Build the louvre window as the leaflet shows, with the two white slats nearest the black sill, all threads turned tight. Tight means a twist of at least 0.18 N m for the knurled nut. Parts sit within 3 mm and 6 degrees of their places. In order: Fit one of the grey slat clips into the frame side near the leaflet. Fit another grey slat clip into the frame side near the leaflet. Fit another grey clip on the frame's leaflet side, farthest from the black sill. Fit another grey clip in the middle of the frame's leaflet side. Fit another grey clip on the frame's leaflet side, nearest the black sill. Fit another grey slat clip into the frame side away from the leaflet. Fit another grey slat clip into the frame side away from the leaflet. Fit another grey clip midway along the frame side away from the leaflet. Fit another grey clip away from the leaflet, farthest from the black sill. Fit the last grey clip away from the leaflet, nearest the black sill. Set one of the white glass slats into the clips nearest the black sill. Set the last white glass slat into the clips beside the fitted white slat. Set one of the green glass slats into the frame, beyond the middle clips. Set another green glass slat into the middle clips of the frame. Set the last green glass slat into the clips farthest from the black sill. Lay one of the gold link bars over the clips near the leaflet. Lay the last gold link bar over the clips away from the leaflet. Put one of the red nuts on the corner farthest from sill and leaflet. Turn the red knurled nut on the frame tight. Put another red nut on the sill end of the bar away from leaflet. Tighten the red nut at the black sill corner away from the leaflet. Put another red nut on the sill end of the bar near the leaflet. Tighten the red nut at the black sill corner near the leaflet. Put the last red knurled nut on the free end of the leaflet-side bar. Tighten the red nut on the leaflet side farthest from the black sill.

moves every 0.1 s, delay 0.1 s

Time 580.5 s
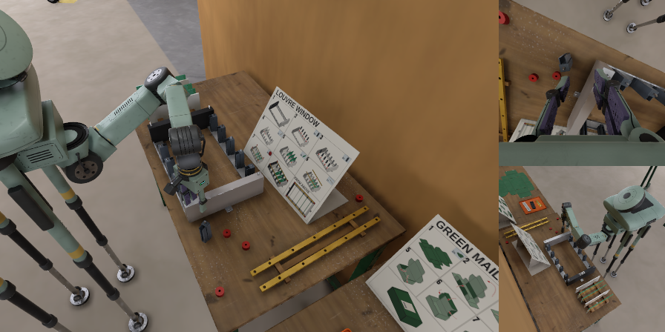C547 R465685380499600500422499563042e433637465

R512517484499491499500e516516488
R504516494
R500509499
R500503500
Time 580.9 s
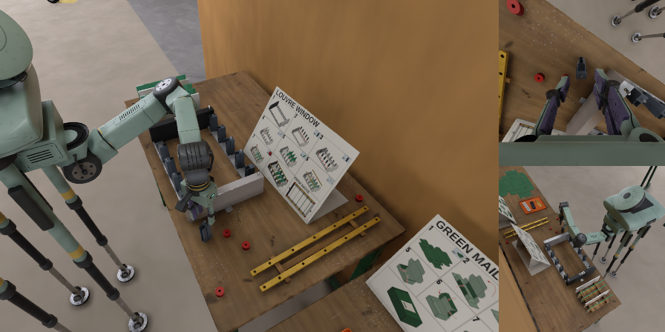C547 R469691374499600500416500554042e440642458

hold
hold
R501514500500499500491
R501528499501498500500
R500531499
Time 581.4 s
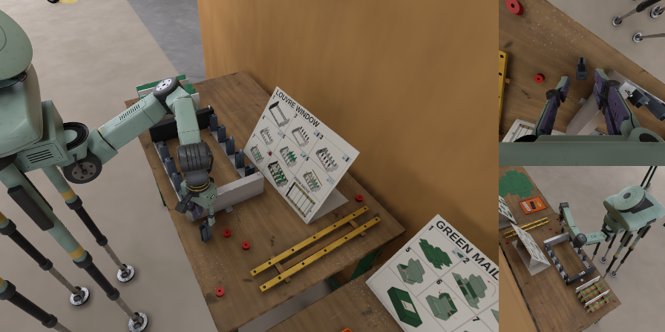C547 R470693374500600500415500553041e440643459

R500526499500499500465
R500514501
hold
hold
